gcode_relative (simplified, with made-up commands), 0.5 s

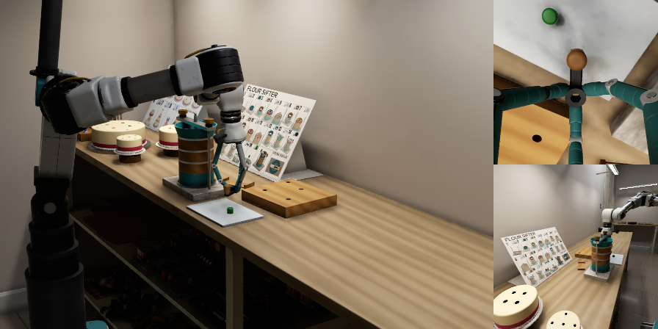R 534 -19 57, 5 1 -100, -28 96 0, 16, tips 0 -14 198, 12 8 198, -12 7 198. Base. Camera 4 -1943 674, 27 93 -26, 96 -28 0

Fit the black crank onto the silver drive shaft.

G91 G1 X-4.6 Y11.2 Z118.0 A-0.5 B-0.5 C3.1 S0.8
